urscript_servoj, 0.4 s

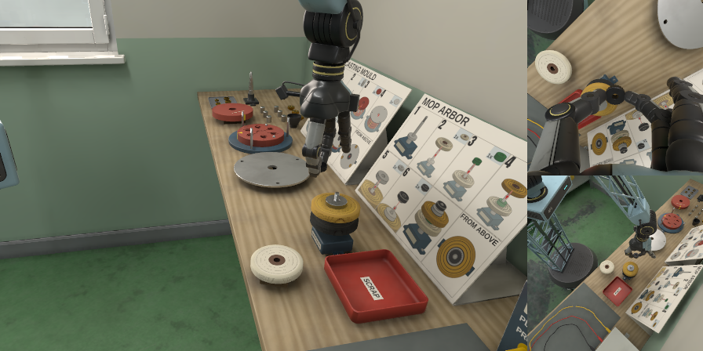R joints 27 45 22 104 -27 37 -14, 709 -113 1019, 0 0 -100, 90 44 0, 29, tips 0 -27 176, 30 95 177, 0 25 178, -30 106 172. Torso joints 679. Base. Camera 137 -635 1372, 56 69 -45, 78 -62 2
servoj([0.4662, 0.7850, 0.3912, 1.8141, -0.4677, 0.6389, -0.2520])
rq_move(207)
set_thumb([0.000, -0.027, 0.176])
set_index([0.030, 0.095, 0.177])
set_middle([0.000, 0.025, 0.178])
set_ring([-0.030, 0.106, 0.172])
set_torso([0.679])
set_base([0.000, 0.000, 0.0000])

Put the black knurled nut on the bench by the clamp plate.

servoj([0.2807, 0.7516, 0.1808, 1.8175, -0.2148, 0.5925, 0.4006])
rq_move(232)
set_thumb([0.000, -0.017, 0.173])
set_middle([0.000, 0.010, 0.173])
set_ring([-0.030, 0.108, 0.171])
